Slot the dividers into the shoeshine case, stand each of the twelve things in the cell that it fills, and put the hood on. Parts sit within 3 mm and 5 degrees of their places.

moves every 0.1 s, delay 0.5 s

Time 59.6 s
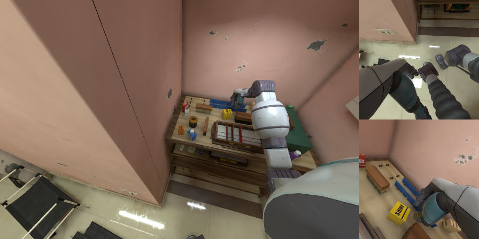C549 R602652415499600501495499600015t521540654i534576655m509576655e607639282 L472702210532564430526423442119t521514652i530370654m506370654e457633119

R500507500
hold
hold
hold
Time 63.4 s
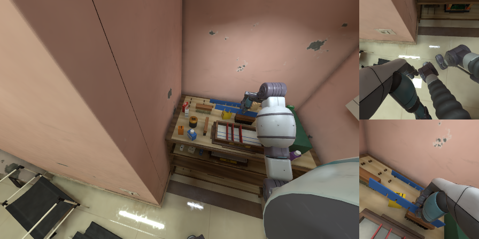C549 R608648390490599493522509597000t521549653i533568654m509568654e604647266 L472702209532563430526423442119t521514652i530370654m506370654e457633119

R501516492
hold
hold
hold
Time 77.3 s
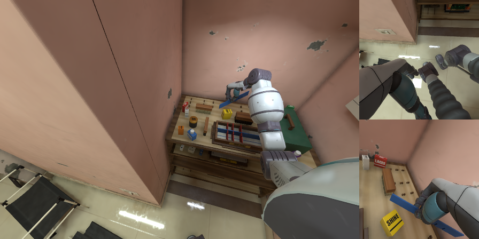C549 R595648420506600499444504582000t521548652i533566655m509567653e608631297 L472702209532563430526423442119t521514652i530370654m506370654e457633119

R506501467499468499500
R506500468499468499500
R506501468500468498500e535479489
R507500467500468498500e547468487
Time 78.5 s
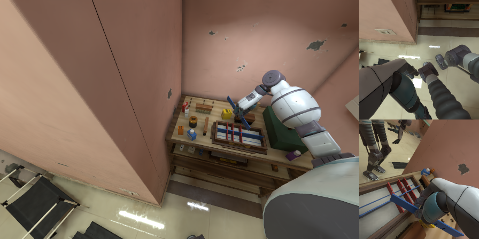C549 R602648384509599512405512472000t521548652i533566655m509567653e640612284 L472702210532564430526423442119t521514652i530370654m506370654e457633119

R508501467501468500500e522458493
R508500469501469500500e519460493
R507503470500471501500e514471493
R505510478500479501500
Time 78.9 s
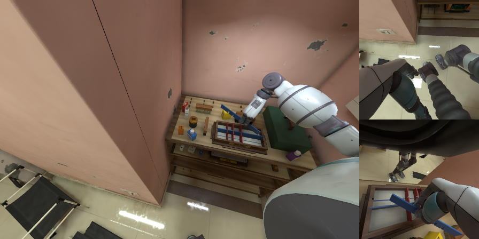C549 R605648370503598518429515431000t521548652i533566655m509567654e656592279 L472702210532564430526423442119t521514652i530370654m506370654e457633119

R503517487500488500500
R501514496500495500500
hold
hold
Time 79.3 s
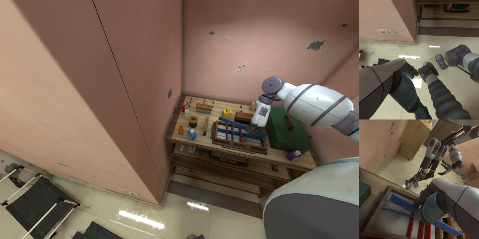C549 R607649358495598520464517408000t521548652i533566655m509567654e664578276 L472702210532563430526423442119t521514652i530370654m506370654e457633119

hold
R502501499500502500500
R503503499500504501500
R502505499
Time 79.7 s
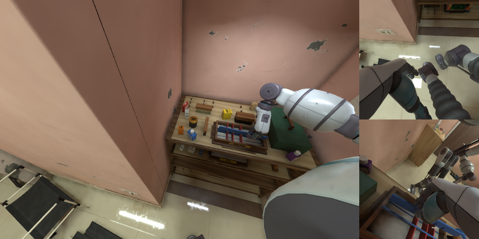C549 R608654354492598519475517405000t521548652i533566655m509567654e664579274 L472702210532563430526423442119t521514652i530370654m506370654e457633119

R501505500
R500503500
R500502500
R499502498
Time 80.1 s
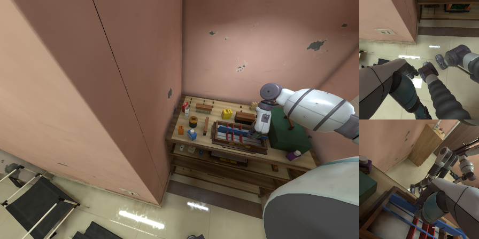C549 R608654354492598519473517405000t521548652i533566655m509567654e664579274 L472702210532563430526423442119t521514652i530370654m506370654e457633119

hold
R500501498498500501500
R500500500495500502500
R501502504490499503500e494498518
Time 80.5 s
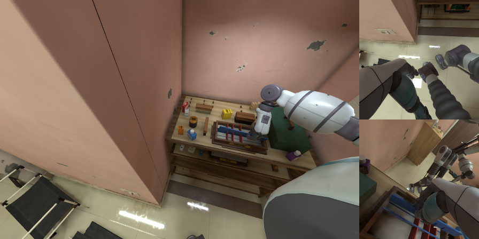C549 R608656354492598519471516406000t521548652i533566655m509567654e664580273 L472702210532563430526423442119t521514652i530370654m506370654e457633119

R503502507488499503500e491497525
R504502507490499501500e492497522
R501502504494499499500e494499514
R500503501497499497500e496498510
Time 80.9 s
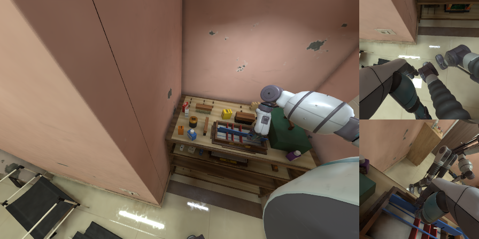C549 R608656353491598518471515405000t521548652i533566655m509567654e664580273 L472702210532564430526423442119t521514652i530370654m506370654e457633119

R499503500499500496500
R499504500499500496500e498500504
R499504500499500496500
R499503501500500496500
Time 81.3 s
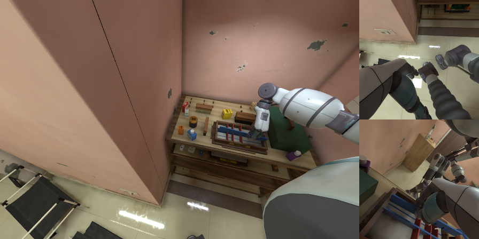C549 R609657354488599504472501404000t521548652i533566655m509567654e661579280 L472702209532563430526423442119t521514652i530370654m506370654e457633119

R498503500501501496500
hold
hold
hold
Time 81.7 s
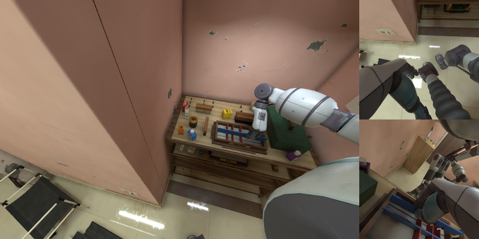C549 R609658355494600502473500404000t521548652i533566655m509567654e660580285 L472702210532563430526423442119t521514652i530370654m506370654e457633119

R500500500500500499500
R499501500500500498500
Re499499503
R499501500500500499500e500495504
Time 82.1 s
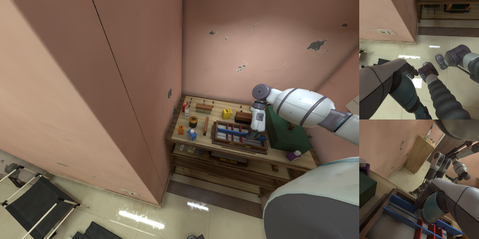C549 R608659355497600502472502404000t521548652i533566655m509567654e659580285 L472702210532563430526423442119t521514652i530370654m506370654e457633119

R500500500500500499500e501492504
R500501499499499499500e501493503
Re499497504
R500500500498498500500
R500501501496499500500e496504505
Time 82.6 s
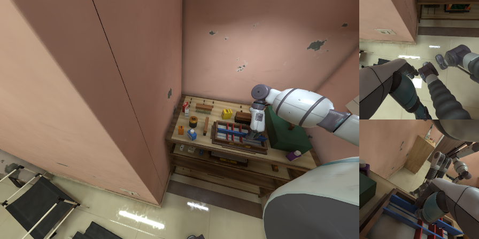C549 R608659355499600502472502404000t521548652i533566655m509567654e659580285 L472702210532563430526423442119t521514652i530370654m506370654e457633119

R500501502495500501500e494505508
R501502504495501500500
R501502503495501500500e493506508
R500503501
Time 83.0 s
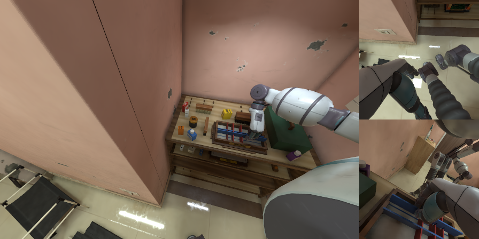C549 R608659355500600501473501404000t521548652i533566655m509567654e659578287 L472702210532563430526423442119t521514652i530370654m506370654e457633119

hold
hold
hold
R501500502499500500500e499498503
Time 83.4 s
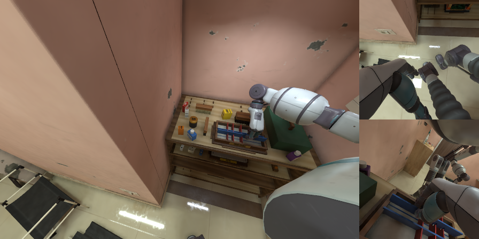C549 R608660355500600495473495404000t521548652i533566655m509567654e656581290 L472702210532564430526423442119t521514652i530370654m506370654e457633119

R501501503498500501500e497498507
Re499495505
R501502500499500500500
R500502497
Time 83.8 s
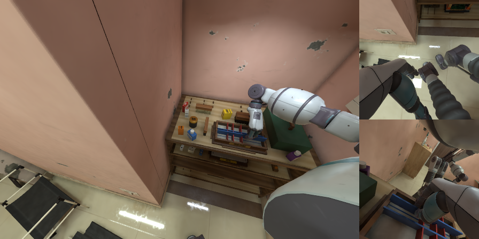C549 R608660355500600493472493404000t521548652i533566655m509567654e656581291 L472702210532563430526423442119t521514652i530370654m506370654e457633119

R499502496
R500502498
R502502500
R501502503
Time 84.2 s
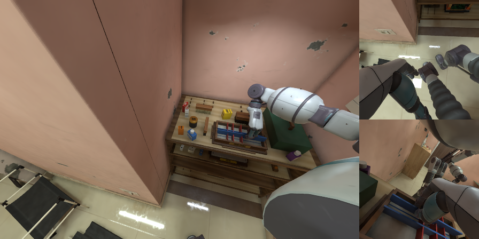C549 R608660356499600491472491404000t521548652i533566655m509567654e655580292 L472702210532563430526423442119t521514652i530370654m506370654e457633119

R500501504
R501501502
R501501499
R500502497
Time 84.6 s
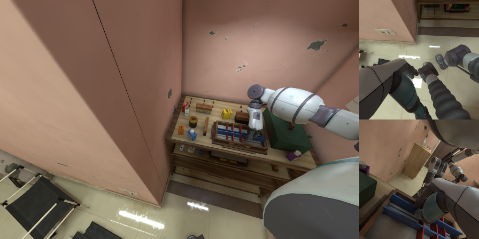C549 R608661355499600491472491404000t521548652i533566655m509567654e655580292 L472702210532563430526423442119t521514652i530370654m506370654e457633119

R499503496501500500500
R499503498503500499500
R500503500505500498500
R500505500507500498500
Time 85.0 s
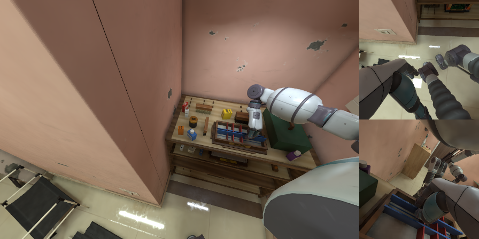C549 R608661356499600491473491404000t521548652i533566655m509567654e655580292 L472702210532563430526423442119t521514652i530370654m506370654e457633119

R500507499507500499500
R501507499505500500500
R502507500502500502500t502516494i499491497m499492496
R501505500501500502500t501505498i500497499m500497499
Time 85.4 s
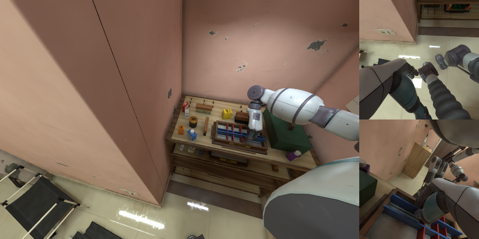C549 R608662355500600493472493404000t521548652i533566655m509567654e656580291 L472702210532563430526423442119t521514652i530370654m506370654e457633119

R501503500t500499500i500501500m500501500
hold
Ri499501500m500501500
Rt500500499i499501500m500501500
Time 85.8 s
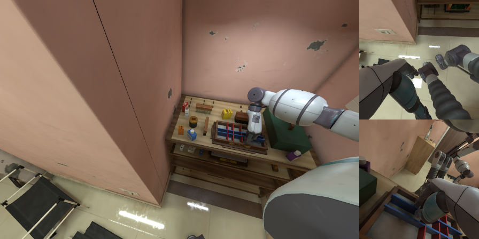C549 R608665356501600501472501404000t521548652i533566655m509567654e658577290 L472702210532563430526423442119t521514652i530370654m506370654e457633119

Rt500498500i500503500m500503500
Rt500496500i500505500m500505500
Ri500504500m500504500
Ri500504500
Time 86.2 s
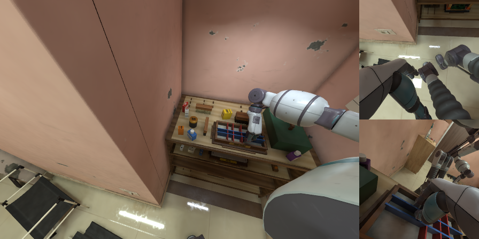C549 R608666355500600502472501404002t521546653i534567655m509569654e658577289 L472702210532563430526423442119t521514652i530370654m506370654e457633119

hold
R500500500t501498501
R500500499
R499500498t501497501
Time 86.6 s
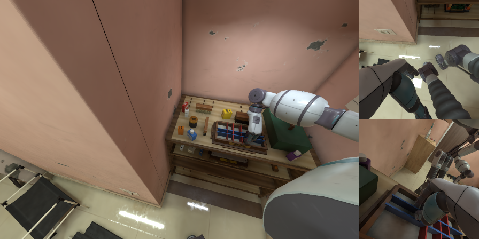C549 R608666355500600502472501404007t520544652i533571655m509572654e658577289 L472702210532563430526423442119t521514652i530370654m506370654e457633119

R499500498
Rt500499500
R500500499t500501500
hold
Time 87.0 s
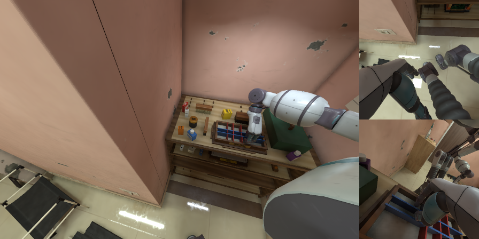C549 R608666355500600502472502404011t521543653i533574655m509574654e658576289 L472702210532563430526423442119t521514652i530370654m506370654e457633119

hold
hold
R500490500
R499480501500501500500t500499500i501501500m500502500
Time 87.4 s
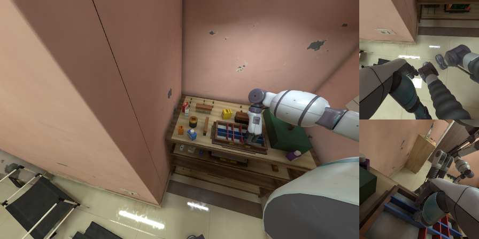C549 R608666355500600502472502404013t521541653i533574655m509574654e658576289 L472702210532563430526423442119t521514652i530370654m506370654e457633119

R492469507500505500500t500495500i501505500m500506500
R481469515500511500500t500491500i500508500m500509500e497497508
R467478526500518500500t500493500i500507500
R458492533499523500500
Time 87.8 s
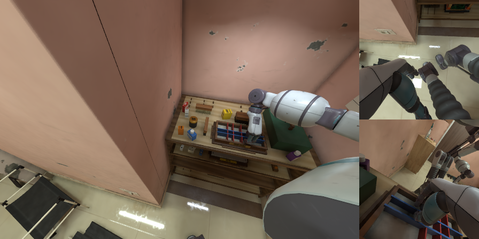C549 R608666354500600502472501404012t521542653i533574655m509574654e659576289 L472702210532563430526423442119t521514652i530370654m506370654e457633119

R453500537499526501500
R453501538500527501500
R453501537501527500500
R453501536501527500500
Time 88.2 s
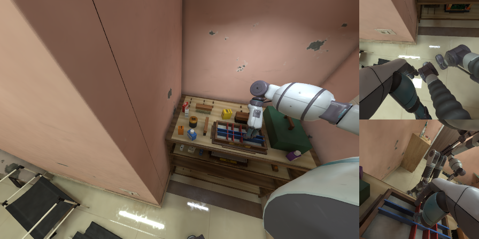C549 R601653360501600502459502409026t521535653i534581655m509582654e658574292 L472702210532564430526423442119t521514652i530370654m506370654e457633119

R453501536501527500500
R453501537501527501500
R453501537501527501500e475515516
R453501537501528501500
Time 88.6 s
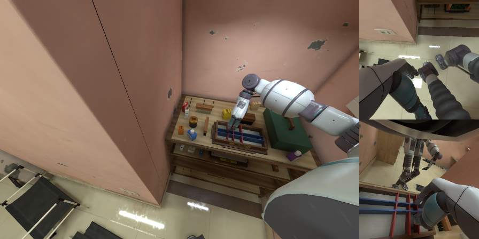C549 R585653372501600500433501426029t521534653i534583655m509583654e650585297 L472702209532563430526423442119t521514652i530370654m506370654e457633118

R453500537501528500500
R453502536501527500500
R453501537502527501500
R453501537502527501500
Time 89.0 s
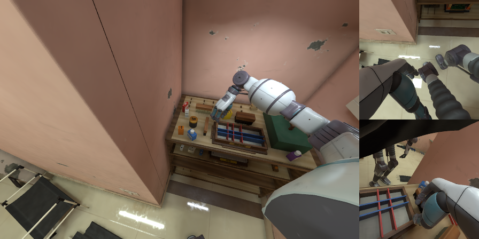C549 R566653387501600500411501455029t521534653i534583655m509583654e639595304 L472702209532564430526423442119t521514652i530370654m506370654e457633119

R453501537501527501500
R453501537501527500500
R454501537502527500500
R455501535502526500500
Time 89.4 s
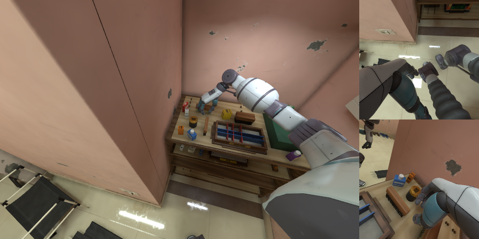C549 R545653404501600499400501496029t521534653i534583655m509583654e625602313 L472702210532563430526423442119t521514652i530370654m506370654e457633119

R463501528502521500500
R473501521502516500500
R486501512502509500500
hold
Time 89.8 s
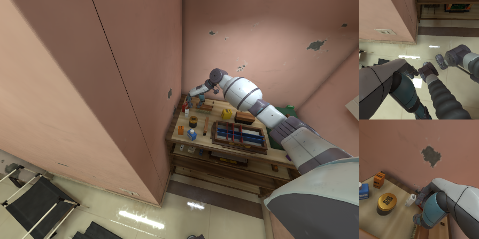C549 R526653419501600498405501532029t521534653i534583655m509583654e611606320 L472702210532563430526423442119t521514652i530370654m506370654e457633119

R501501500
hold
hold
hold
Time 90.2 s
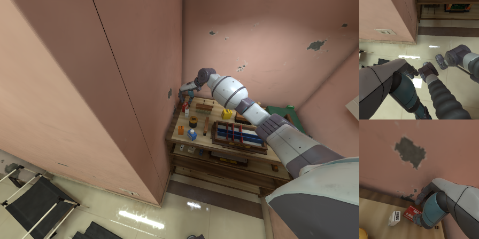C549 R515653427500600499415501553029t521534653i534583655m509583654e602608324 L472702210532563430526423442119t521514652i530370654m506370654e457633119

hold
R500501500
hold
R500501500
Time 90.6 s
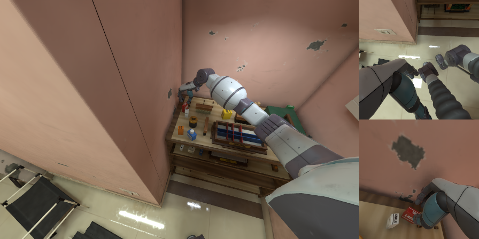C549 R514653428500600500416500554029t521534653i534583655m509583654e601608324 L472702210532564430526423442119t521514652i530370654m506370654e457633119

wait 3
Re490513495
Re481523492
Re475528490
Re474524490
Re471523490
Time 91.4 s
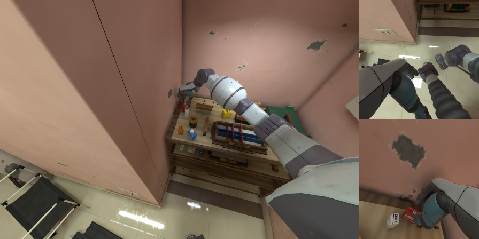C549 R514654428500600500416500554029t521534653i534583655m509583654e601608324 L472702210532563430526423442119t521514652i530370654m506370654e457633119

Re470521491
R500501500e468521491
Re467518492
R500500500e465517492
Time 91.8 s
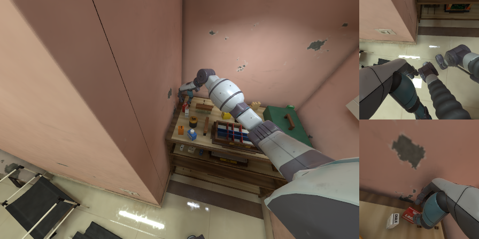C549 R514654428499600500415500553029t521534653i534583655m509583654e593617320 L472702210532563430526423442119t521514652i530370654m506370654e457633119

Re465514493
R500500500
R500500500e489503498
hold
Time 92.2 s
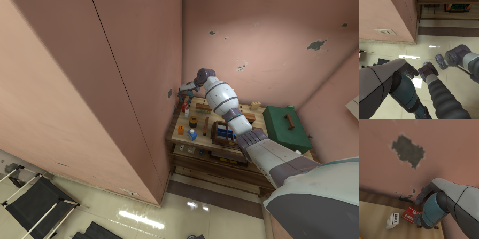C549 R514654428499600500415500553029t521534653i534583655m509583654e584624317 L472702210532563430526423442119t521514652i530370654m506370654e457633119

hold
hold
hold
R499506500
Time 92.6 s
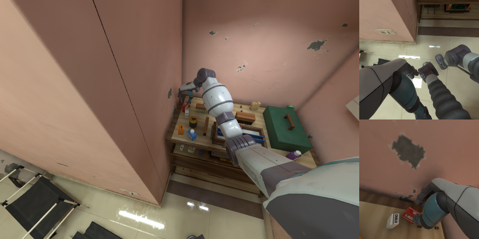C549 R515654428499600500415500553029t521534653i534583655m509583654e572629314 L472702210532563430526423442119t521514652i530370654m506370654e458633119

R499512500
R499516500
R500515500t500503500i500498500m500498500
R500514500t500505500i500495500m500495500
R500513499i500495500
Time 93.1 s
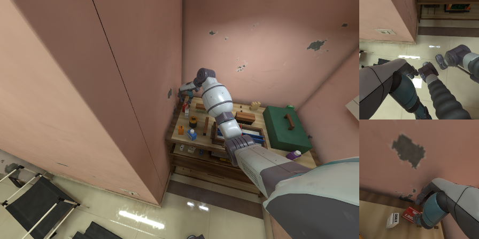C549 R515654428500600500415500553029t521534653i534583655m509583654e571630314 L472702210532563430526423442119t521514652i530370654m506370654e457633119

R499507500t500502500i500499500m500499500
Rt500507498i499497499m500498499
Rt501510497i499495498m500496498
Rt501511497i499494498
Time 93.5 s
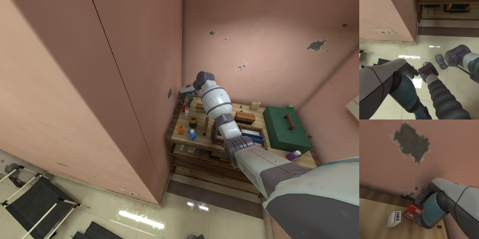C549 R514661428500600500415500553025t521536653i534581655m509581654e571631313 L472702210532563430526423442119t521514652i530370654m506370654e457633119

Rt501513497i499492498m500493498
Rt501514496
hold
Ri499492498
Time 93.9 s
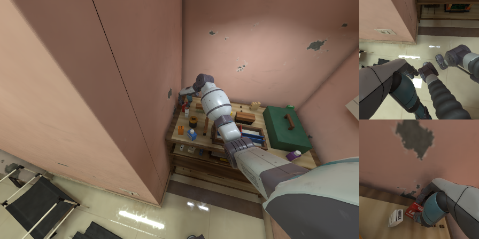C549 R514662428500600500415500553018t521540653i533578655m509579654e570631313 L472702210532563430526423442119t521514652i530370654m506370654e457633119

Rm499493497
hold
hold
hold
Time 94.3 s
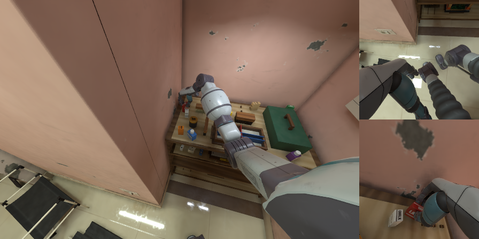C549 R514662428500600500415500553016t521541653i533577654m509578654e570631313 L472702210532563430526423442119t521514652i530370654m506370654e457633119

hold
R500499500
hold
hold
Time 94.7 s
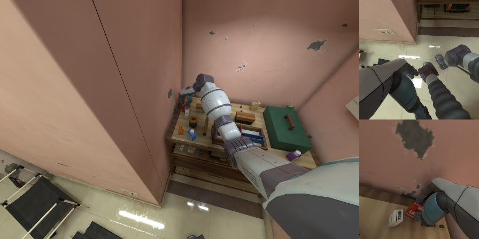C549 R514662428500600500415500553016t521541653i533577655m509577654e570631313 L472702210532563430526423442119t521514652i530370654m506370654e457633119

hold
R500490500
R501478500
R502461498500502500500
R506454494499504500500
R517458483500510500500
R529471471500517500500e518518475
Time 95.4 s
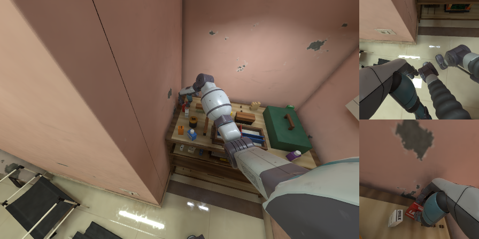C549 R514662428500600500415500553016t521541653i533577655m509577654e570631313 L472702210532563430526423442119t521514652i530370654m506370654e457633119

R537488460499523500500e520529460
R540495458499525500500e520529455
R541501457499526500500e520528452
R541503457499526500500e517525452
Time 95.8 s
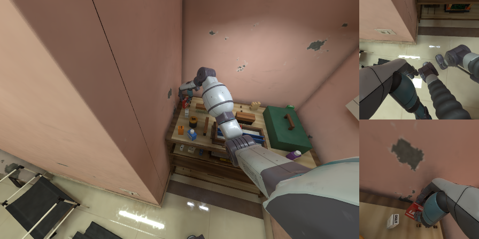C549 R515649427500600500417500555016t521541653i533577655m509577654e572629314 L472702210532563430526423442119t521514652i530370654m506370654e457633119

R541504457499526500500e513523452
R541502458500526499500e510520453
R542502457499526499500e507518454
R542503457499526499500e504517455
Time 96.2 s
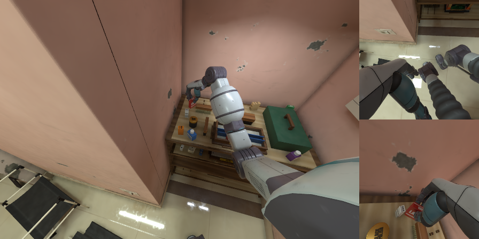C549 R530641411500600500439500579016t521541653i533577655m509577654e582641297 L472702210532563430526423442119t521514652i530370654m506370654e457633119

R541503457499525499500
R541503457499525499500
R540503458499525499500
R537506462499524499500
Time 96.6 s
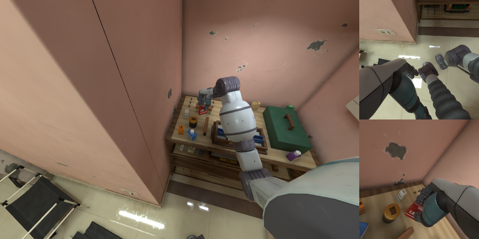C549 R544642397499600501466499594016t521541653i533577655m509577654e585648282 L472702210532563430526423442119t521514652i530370654m506370654e457633119

R526512473499517499500
R514518486499509499500
R505515495
R501508499
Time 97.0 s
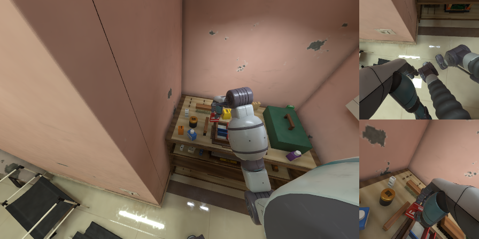C549 R563642378499600501505499600016t521541653i533577655m509577654e586655260 L472702210532563430526423442119t521514652i530370654m506370654e457633119

hold
hold
hold
R500503500501500499500
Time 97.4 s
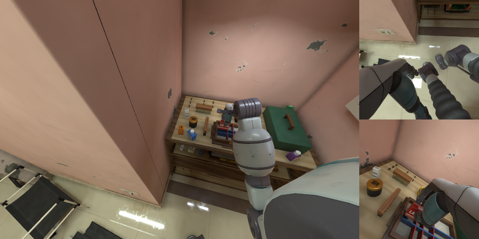C549 R572646368499600501524499597016t521541653i533577655m509577654e585657251 L472702210532564430526423442119t521514652i530370654m506370654e457633119

R500507500503500499500
R500510499
R500510499
R500510500
R500510500
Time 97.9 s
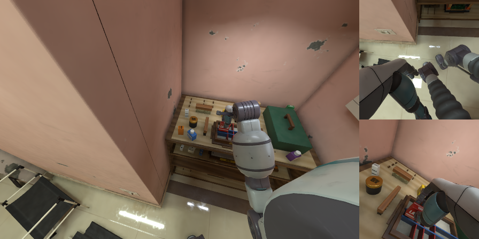C549 R572648368500600500525500597016t521541653i533577655m509577654e585657250 L472702210532563430526423442119t521514652i530370654m506370654e457633119

hold
hold
R500500500
hold
